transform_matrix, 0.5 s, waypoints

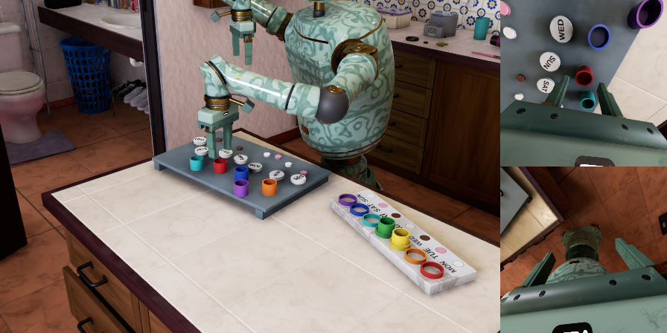R 355 -97 224, 0 0 -100, 0 -100 0, 110. L 564 323 99, 0 0 -100, 83 55 0, 52. Base. Camera 931 1592 701, -30 -84 -44, -94 34 -1
right matrix: 1.000 0.001 -0.002 0.355 0.001 -1.000 -0.001 -0.097 -0.002 0.001 -1.000 0.224; gripper: 0.110
left matrix: -0.552 0.834 -0.003 0.564 0.834 0.552 0.001 0.323 0.002 -0.002 -1.000 0.099; gripper: 0.052
base: 0.000 0.000 0.000

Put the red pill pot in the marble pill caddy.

right matrix: 1.000 0.001 -0.002 0.354 0.001 -1.000 -0.001 -0.097 -0.002 0.001 -1.000 0.224
left matrix: -0.552 0.834 0.000 0.565 0.834 0.552 0.000 0.323 0.000 0.000 -1.000 0.064
